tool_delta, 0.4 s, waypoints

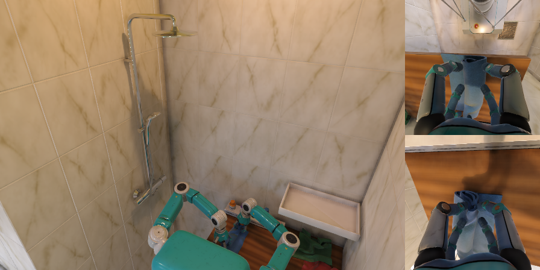R 238 1308 1128, -18 98 10, 28 15 -95, 31, tips 0 -20 123, 19 0 123, 0 24 123, -26 0 122. L 113 1285 971, 13 99 -7, -95 10 -28, 50, tips 0 32 123, 31 0 123, 0 -31 123, -32 0 123. Base. Camera 1357, 0 49 87, 100 0 0

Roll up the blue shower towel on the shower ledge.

R510510513507494500499t500500500i499500499m500500500r501500500 L500500500500500500501t500500500i500500501m500499500r500500500
